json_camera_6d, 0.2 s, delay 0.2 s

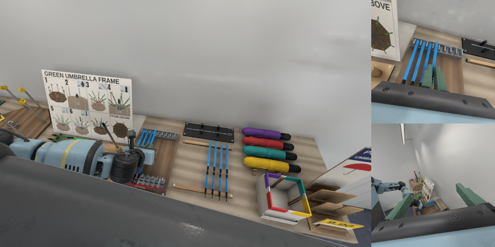R 326 -122 236, -84 -36 40, 54 -66 52, 110. L -156 99 676, 14 -15 98, 98 14 -12, 7. Base. Head 14 49. Camera 639, 0 -65 -76
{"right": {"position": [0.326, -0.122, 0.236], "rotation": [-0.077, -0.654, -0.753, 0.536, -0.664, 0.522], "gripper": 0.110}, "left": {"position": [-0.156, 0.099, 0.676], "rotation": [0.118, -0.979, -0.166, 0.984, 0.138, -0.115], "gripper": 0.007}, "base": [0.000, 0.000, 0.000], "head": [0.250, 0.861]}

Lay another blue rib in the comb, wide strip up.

{"right": {"position": [0.326, -0.122, 0.236], "rotation": [-0.077, -0.654, -0.752, 0.536, -0.664, 0.522], "gripper": 0.110}, "left": {"position": [-0.156, 0.109, 0.688], "rotation": [0.119, -0.979, -0.166, 0.984, 0.139, -0.115], "gripper": 0.000}, "base": [0.000, 0.000, 0.000], "head": [0.249, 0.859]}
